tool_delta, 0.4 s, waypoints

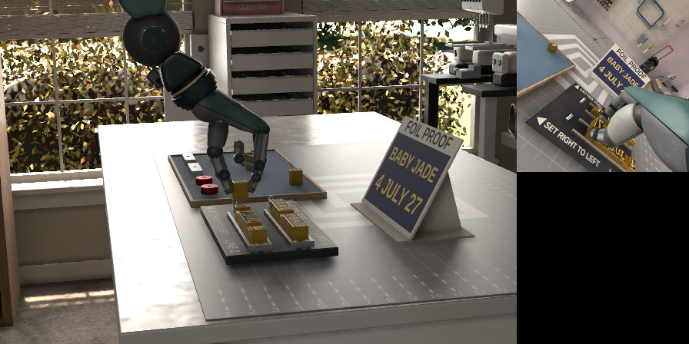R -30 275 1167, 0 100 0, 98 0 18, 7, tips 15 32 124, 15 61 125, 7 45 63. Base. Camera 348, 0 22 98, 100 2 0

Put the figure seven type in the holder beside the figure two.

R499500529500500501493t502514496i502487496m500500500 B500500500
